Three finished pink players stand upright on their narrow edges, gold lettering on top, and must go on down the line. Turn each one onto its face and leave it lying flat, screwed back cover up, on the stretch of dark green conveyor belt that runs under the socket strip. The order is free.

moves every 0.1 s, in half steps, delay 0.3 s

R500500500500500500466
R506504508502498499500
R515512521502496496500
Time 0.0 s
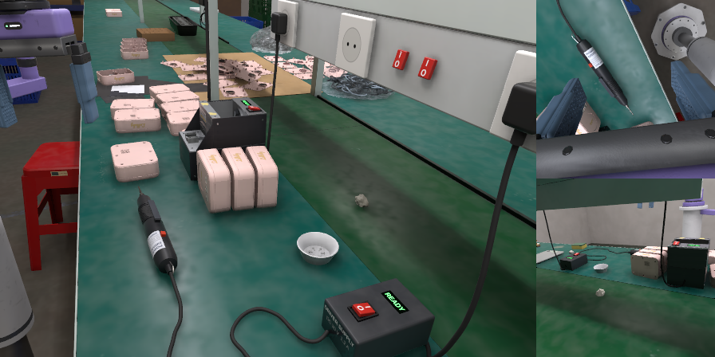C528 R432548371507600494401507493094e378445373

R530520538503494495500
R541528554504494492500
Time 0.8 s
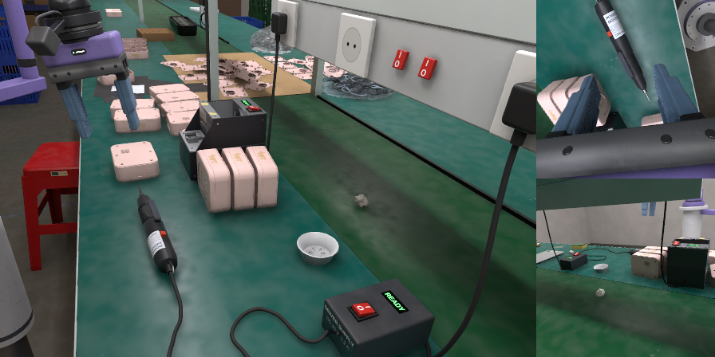C528 R446558390518598500403518484060e394448379

R560540580506490485500
R563540580506490485500
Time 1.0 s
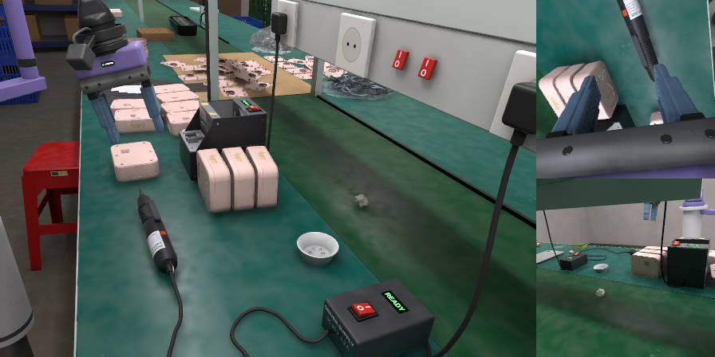C528 R453563398523597503405523480060e403450384

R558538574506490485500
R553534565504490486500
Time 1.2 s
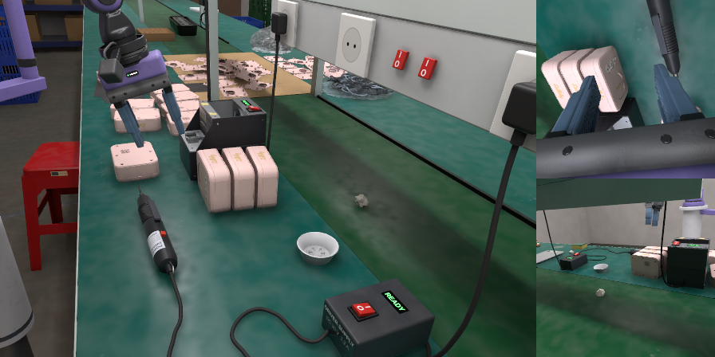C528 R460567407528596507407529477060e410454389

R541526552504492489500
R530518535502496493500
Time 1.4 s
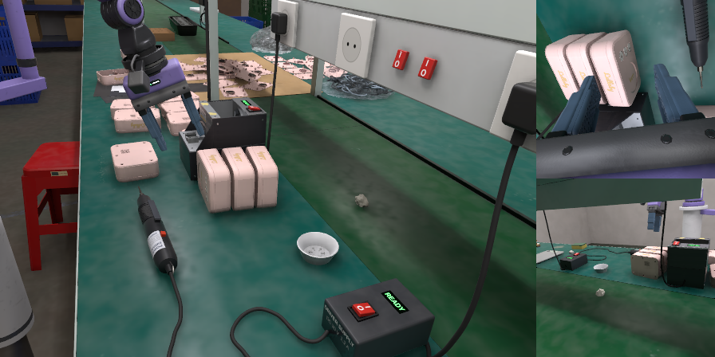C528 R467572416533594510410535474060e416459395

R517508517502498496500
R507502505
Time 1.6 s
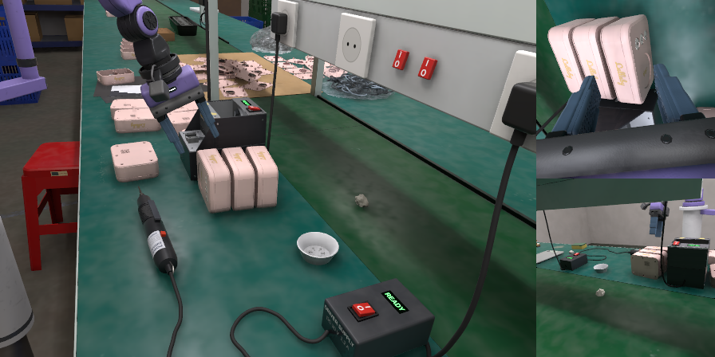C528 R472576423537592512413539471060e418466398

hold
hold
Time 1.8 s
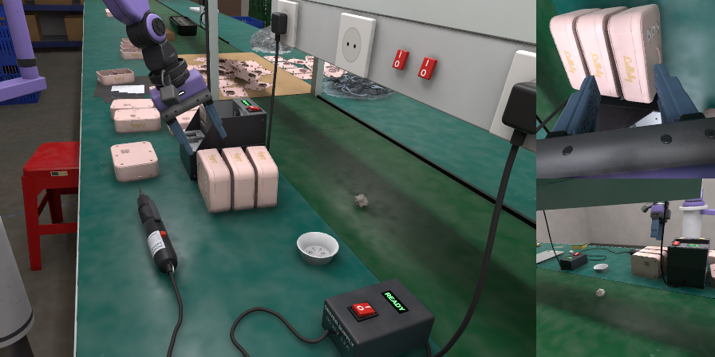C528 R475578427539591513414541470060e419470400

R501518504
R499536508
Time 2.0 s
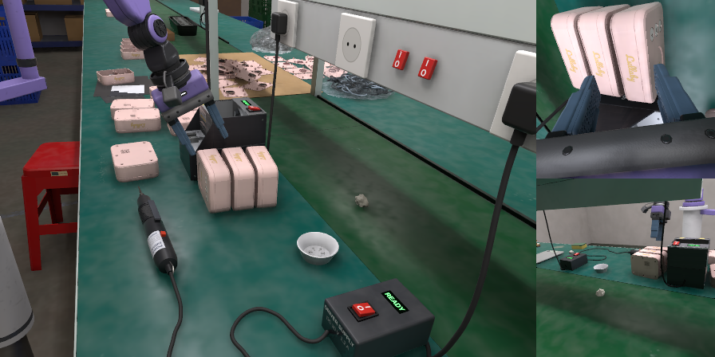C528 R475578427539591514414542470060e420470401

R499546511
R501548510
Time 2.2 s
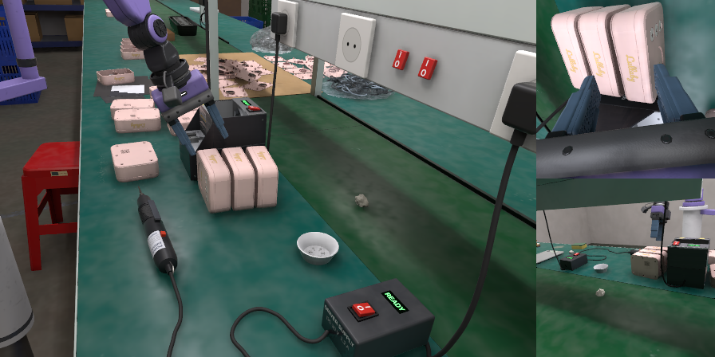C528 R475578427539591514414542470060e420470401

R500538506
R498524501
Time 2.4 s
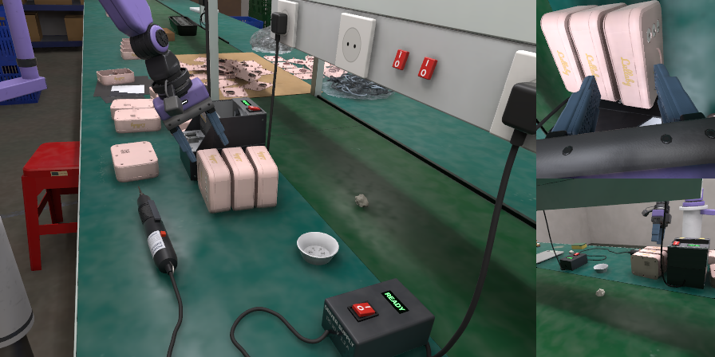C528 R475583428539591514414542470060e420474402

R497512500
R496506498
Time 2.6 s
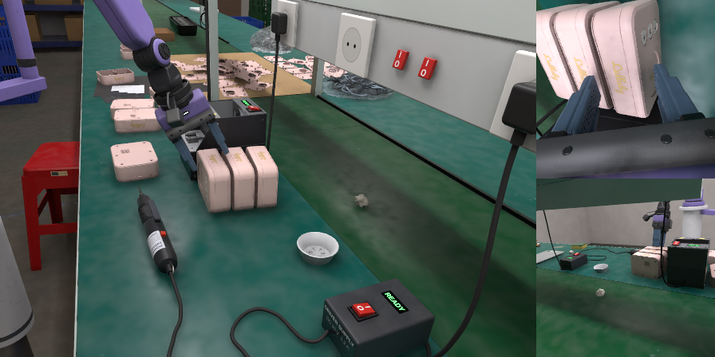C528 R475588429539591514414542470060e420479403

R493500498
R489498496
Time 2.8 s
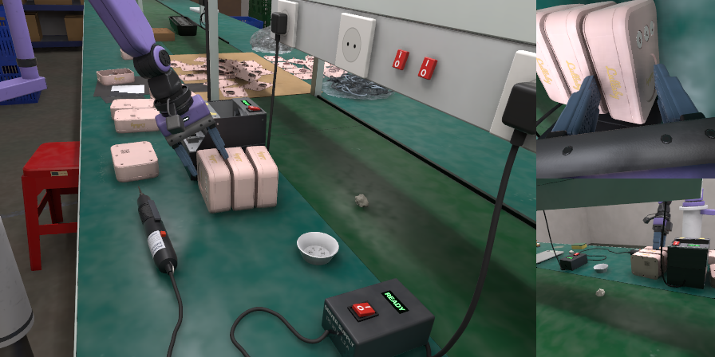C528 R475591429539591514414542470060e420482403

R486498493498500501500e498490501
R486500493498500504500
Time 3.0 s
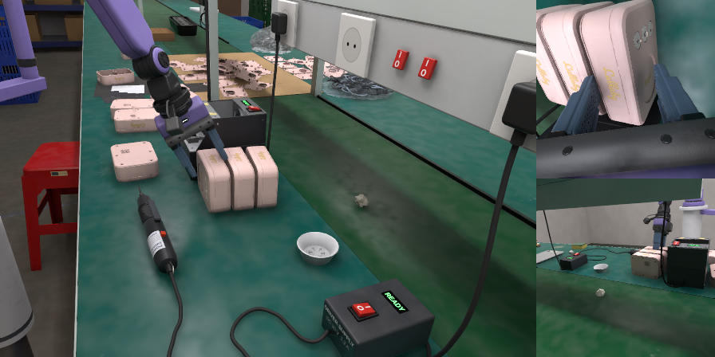C528 R475591429539591514414542470060e420483403

R486504496500500506500
R486508496497500505500
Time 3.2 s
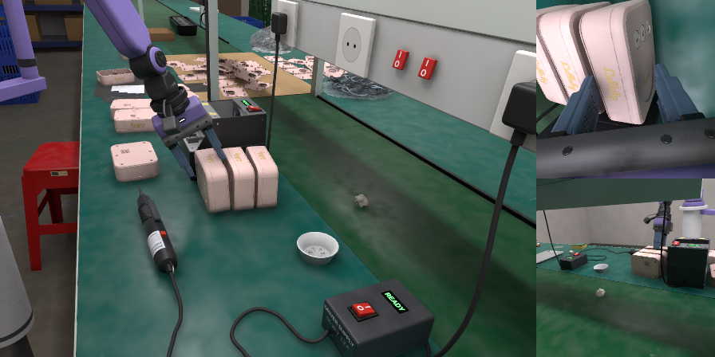C528 R473590429539591514414542470060e419482403

R488508495497500505500
R489508496498500504500
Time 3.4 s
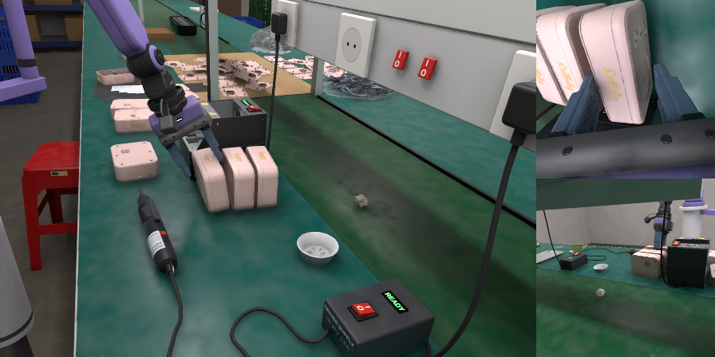C528 R472590428538592513414540470060e419481403

R493506498500500503500
hold
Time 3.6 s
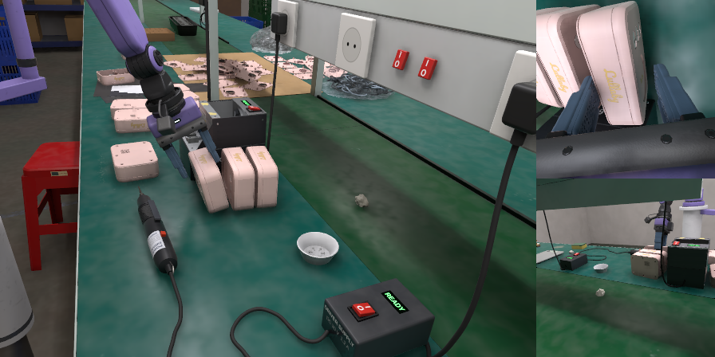C528 R470591428536592512413538469060e420480404

hold
hold
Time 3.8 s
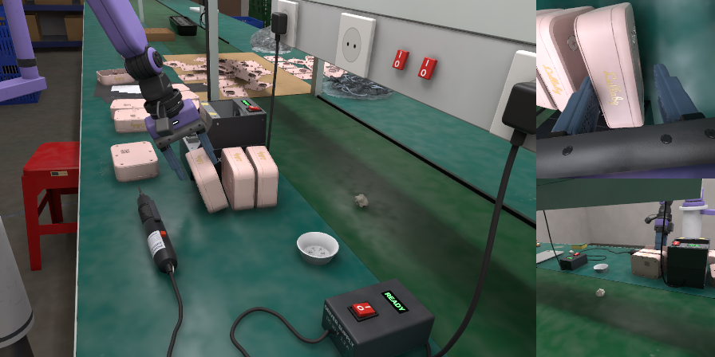C528 R469592427535593512412537469060e421480404

R500498500500500500478
hold
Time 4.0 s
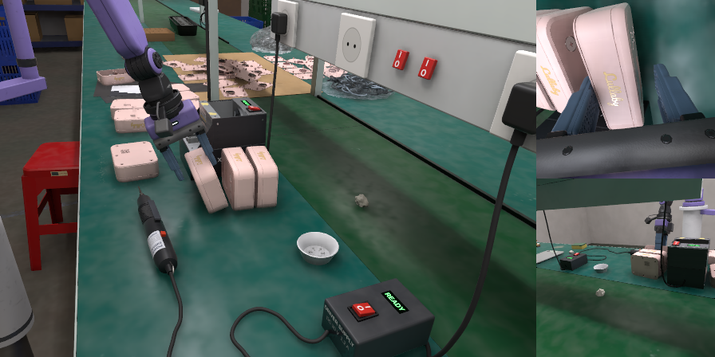C528 R469592427534593512412536469060e421480404

hold
hold
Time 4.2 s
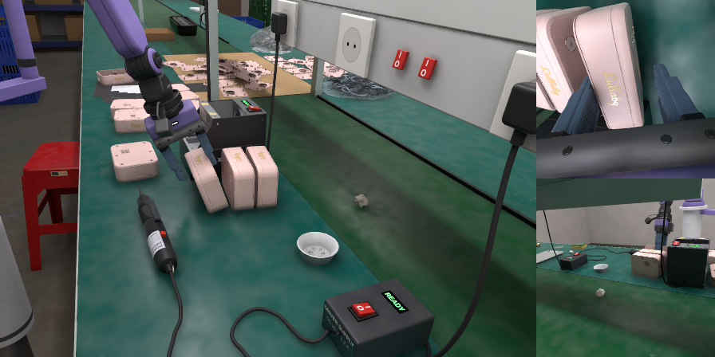C528 R469592427534593512412536469060e421480404

hold
hold
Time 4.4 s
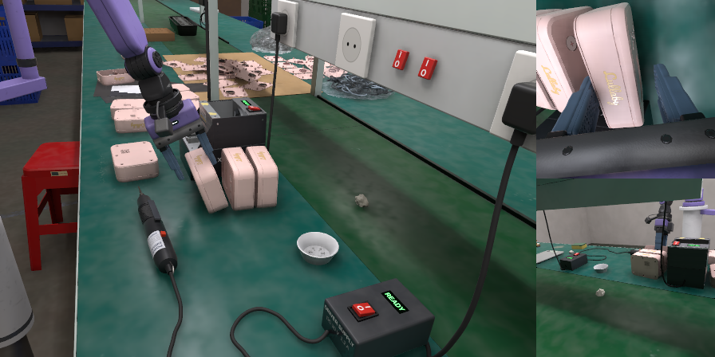C528 R469592427534593512412536469060e421480404

R500498500
R500488500
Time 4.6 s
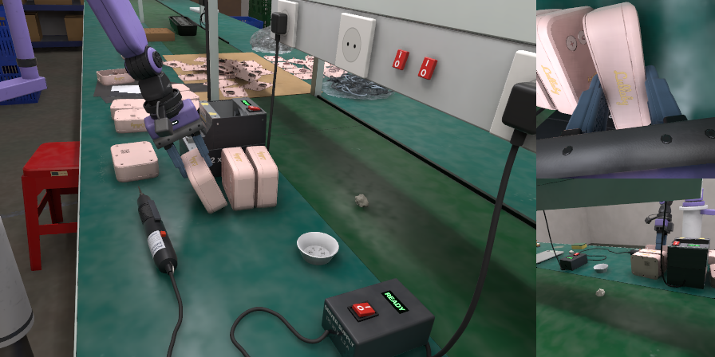C528 R469592427534593512412536469042e421480404

R499474498500500500506
R499464498
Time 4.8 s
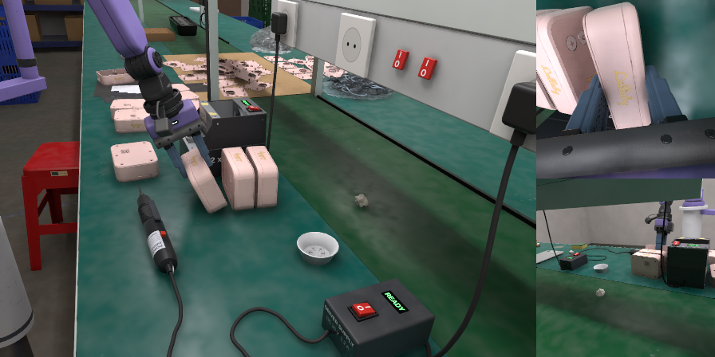C528 R469592427534593512412536469042e421480404

R497462500
R497468500
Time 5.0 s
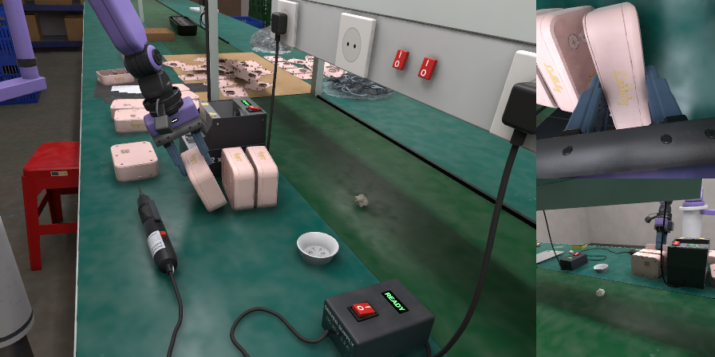C528 R469590427534593512412536469042e421479404

R499478498
hold
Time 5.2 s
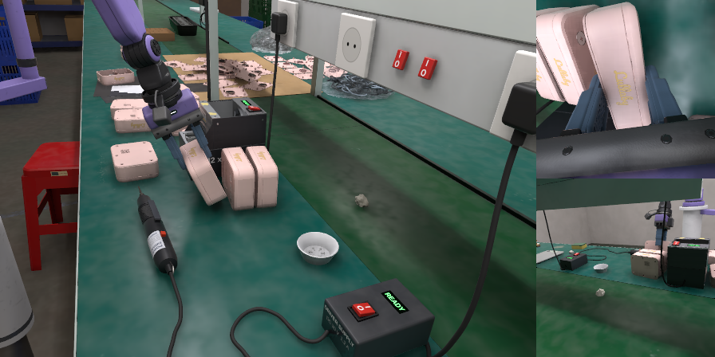C528 R469586427534593512412536469042e421475403

hold
hold
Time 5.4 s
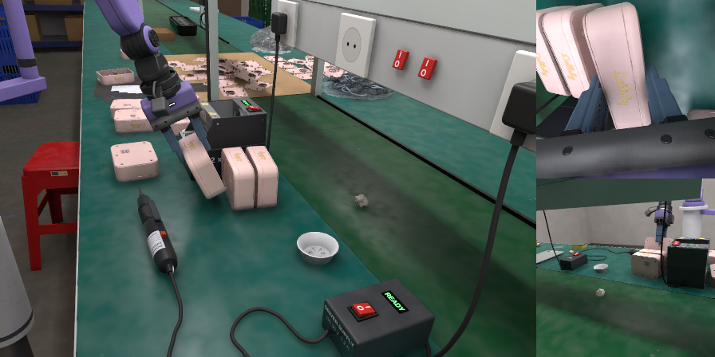C528 R468583427534593512412536469042e420472403

hold
hold
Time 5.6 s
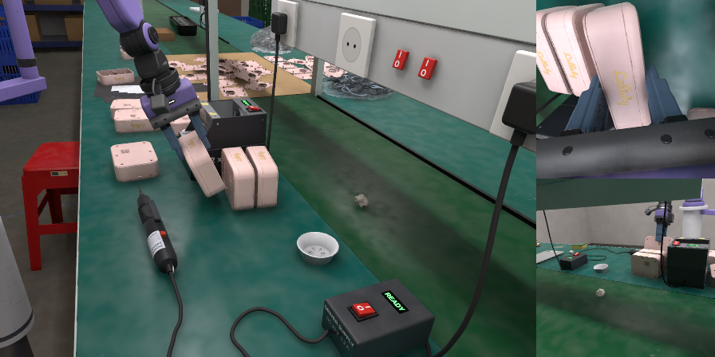C528 R468582427534593512412536469042e420471403

R500488487500500497500
R501474473500502494500
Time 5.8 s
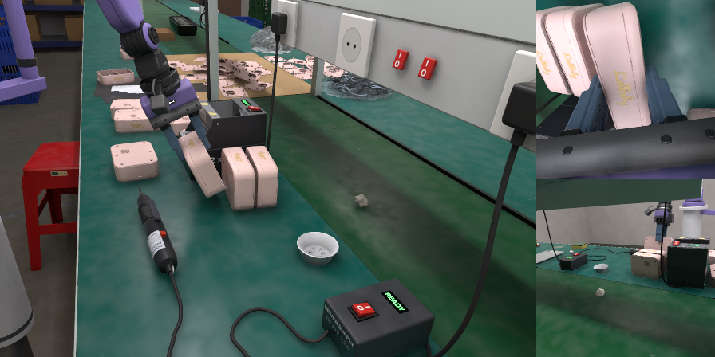C528 R468582427534593512412536469042e420471403

R504458455502504493500
R509446440502504490500
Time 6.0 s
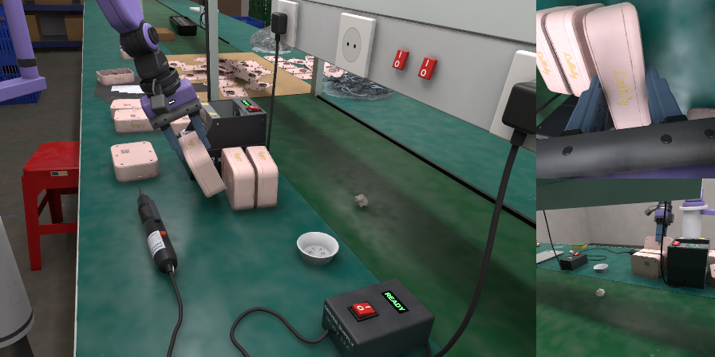C528 R468582427534593512412536469042e420471403

R523442431503506485500
R534446432503508482500
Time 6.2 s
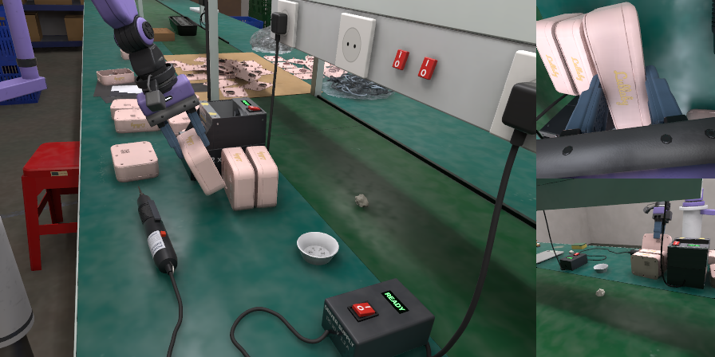C528 R469579423537592512413539470042e418469400

R531464453501506486500
R523482478501504492500
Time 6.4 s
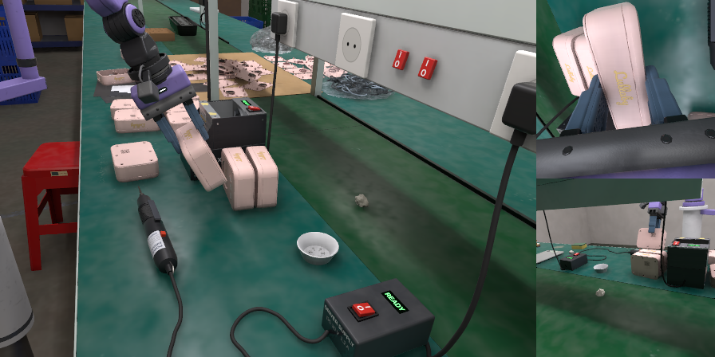C528 R470572415541590512414543472042e414465395

R518492490502502493500
R519492492502502493500
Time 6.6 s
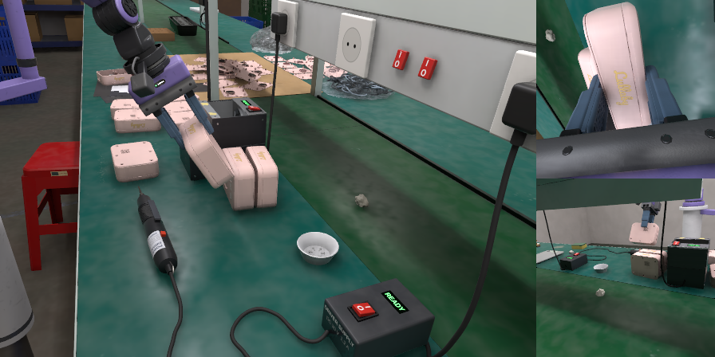C528 R474567408547587512416549475042e410463389

R519494492500502494500
R518494490500502494500
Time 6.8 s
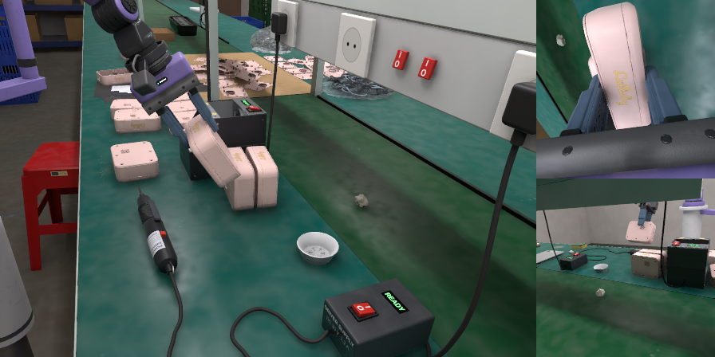C528 R476566407550586512417551476042e409463387

R518494490502504493500
R518494490502504493500
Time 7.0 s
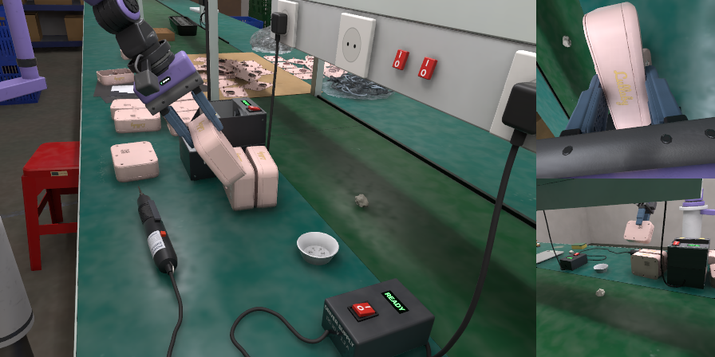C528 R478565406551585512418553477042e408464387

R517494489501502492500
R521494490501502489500
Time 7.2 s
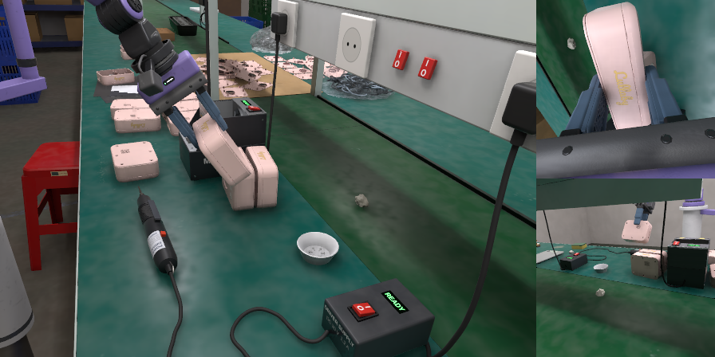C528 R480564404553584512419554478042e409464386

R535498492501504486500
R547504494503506482500
